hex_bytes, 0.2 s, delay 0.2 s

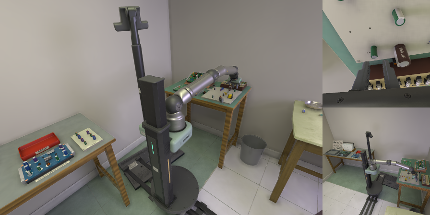R 691 559 1356, 36 87 35, -68 -1 74, 23. Base. Camera 607, -4 47 88, 100 8 0

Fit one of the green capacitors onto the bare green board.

84A7F58837F97F67FCCAE800800800
